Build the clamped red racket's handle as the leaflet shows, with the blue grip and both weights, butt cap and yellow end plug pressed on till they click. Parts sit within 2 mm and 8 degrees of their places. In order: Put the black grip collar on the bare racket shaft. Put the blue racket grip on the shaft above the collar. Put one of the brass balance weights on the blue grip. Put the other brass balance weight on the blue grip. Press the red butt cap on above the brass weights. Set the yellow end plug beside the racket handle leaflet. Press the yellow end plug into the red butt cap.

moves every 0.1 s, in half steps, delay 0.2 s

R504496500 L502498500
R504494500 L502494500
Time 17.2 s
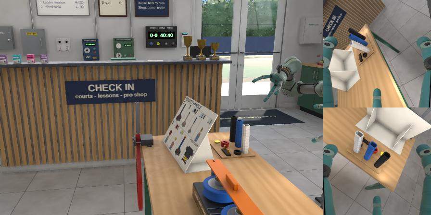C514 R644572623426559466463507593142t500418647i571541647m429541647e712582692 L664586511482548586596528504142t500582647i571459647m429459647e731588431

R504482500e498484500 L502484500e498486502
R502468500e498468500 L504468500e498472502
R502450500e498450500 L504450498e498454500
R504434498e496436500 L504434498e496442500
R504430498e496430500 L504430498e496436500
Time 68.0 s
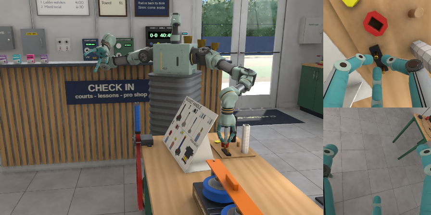C514 R393538698473559424408507538142t500418647i571541647m429541647e391547795 L583631586500600500596500527018t500517646i514492647m485492647e623556642

hold
L500496502
L498496502
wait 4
L500512500
L500526500
L500538500
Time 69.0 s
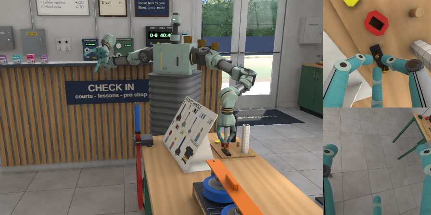C514 R393538698473559424408507538142t500418647i571541647m429541647e391547795 L583631586500600500596500527018t500517646i514492647m485492647e623556642

L500540500498500500500
L498530502
hold
hold
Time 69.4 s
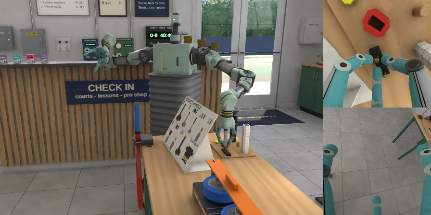C514 R393538698473559424408507538142t500418647i571541647m429541647e391547795 L583634586500600500596500527018t500517646i514492647m485492647e622558642

Lt500496500i496502500m504502500
Lt500495500i496503500
Li496503500m505503500
Lt500495500i495503500m505503500
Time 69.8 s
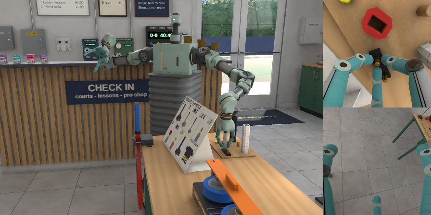C514 R393538698473559424408507538142t500418647i571541647m429541647e391547795 L582638586500600500596500527017t500517646i514492647m486492647e621559642

Lt500495500i495503500m505503500
Lt500497500i497501500m503502500
Lt500498498i495503497m505503497
Lt500494496i491505494m509505494
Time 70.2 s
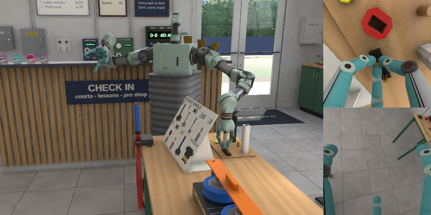C514 R393538698473559424408507538142t500418647i571541647m429541647e391547795 L582638586500600500596500527006t500511647i510495648m490494648e621559642

L502496502t500492495i488507492m512507492
L502478502i489506493m511506493
L502456502
L502430502
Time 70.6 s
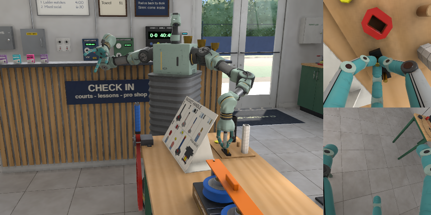C514 R393538698473559424408507538142t500418647i571541647m429541647e391547795 L582638586500600500596500527004t500511646i509496647m492495647e621560642

L500410502
L498386502496500500500
L496368504490498500500
L490354508480496500500
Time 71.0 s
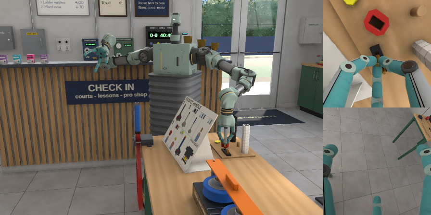C514 R393538698473559424408507538142t500418647i571541647m429541647e391547795 L583630586500600500596500527004t500511646i509496646m492495646e623556642

L482350512474494498500
L470350516466492500500
L456352520464492500500
L442358524462492504500
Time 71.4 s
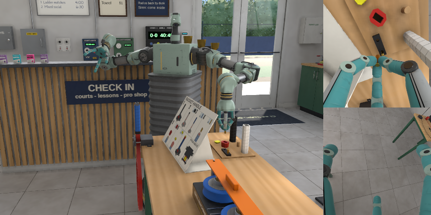C514 R393538698473559424408507538142t500418647i571541647m429541647e391547795 L581610586500600492596502529004t500511646i509496646m492495646e629547643

L428366530462492506500
L414378534464490510500
L404388538466490512500
L392400540472492516500
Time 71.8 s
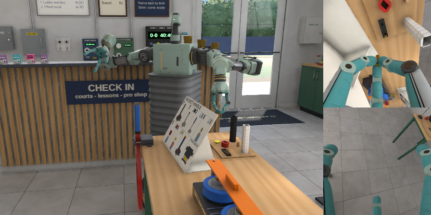C514 R393538698473559424408507538142t500418647i571541647m429541647e391547795 L574588589500596472594509532004t500511646i509496646m492495646e631539644

L384410542476492520500
L376422544482492522500
L370432546488492524500
L366444546496494524500
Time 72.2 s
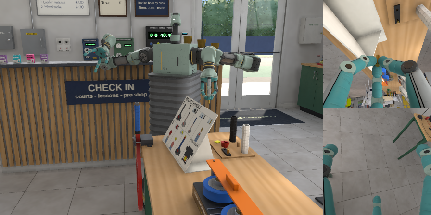C514 R393538698473559424408507538142t500418647i571541647m429541647e391547795 L558572594495590457592521534004t500511646i509496646m492495646e626535640

L362454548504494524500m509507494
L360462548512494522500
L358470548518494518500
L356478548524494514500
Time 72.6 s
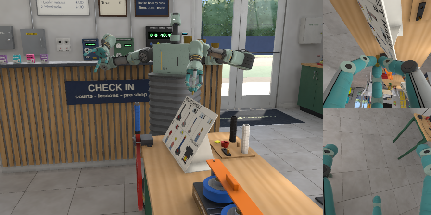C514 R393538698473559424408507538142t500418647i571541647m429541647e391547795 L540564599487587453588532536004t500511646i509496646m492495646e614530632

L356486548528494510500e360472462
L356494546532492504500e352474470
L356500546534492500500e344476478
L354508546536492494500e334476488
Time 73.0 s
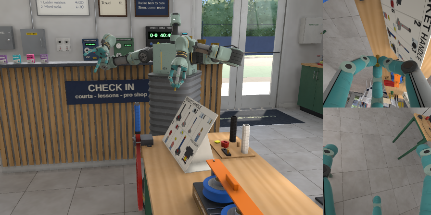C514 R393538698473559424408507538142t500418647i571541647m429541647e391547795 L516560607480590462583536543004t500511646i509496646m492496646e595524625

L354514546538492488500e330482498
L356524546536492484500e324488510
L360532546534492482500e324498522
L370542542528492480500
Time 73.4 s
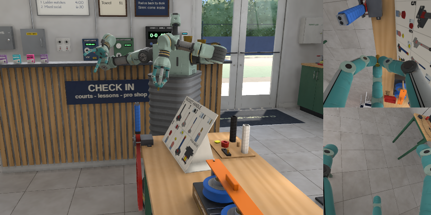C514 R393538698473559424408507538142t500418647i571541647m429541647e391547795 L493561614484596479581525552004t500511646i509496646m492496646e571520622

L384552538524492482500
L412560530518494484500
L442564522512496490500
L470548512506498494500
